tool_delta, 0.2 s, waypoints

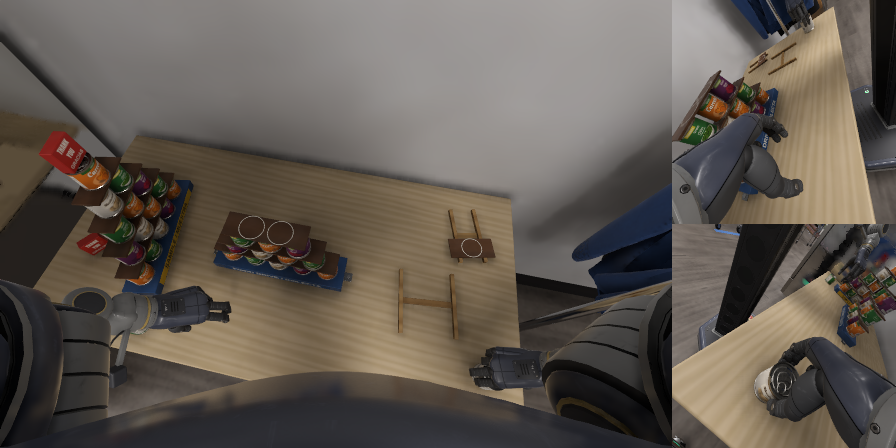R 355 765 0, 0 100 0, -100 0 0, 52, tips 15 11 124, 24 77 125, 6 78 126, -10 40 65, -21 39 59. L -290 695 109, 0 100 0, -95 0 -32, 68, tips 15 -5 125, 24 -88 125, 6 -88 125, -10 -40 66, -21 -39 59. Base. Head 0 63. Camera 812, 0 89 45, 100 0 0

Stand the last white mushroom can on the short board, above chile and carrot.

R497503481500500500484t503536492i499486498m499487496r500500497l500500498 L500500500500500500501t500500500i500500500m500500500r500500500l500500501 B500500500
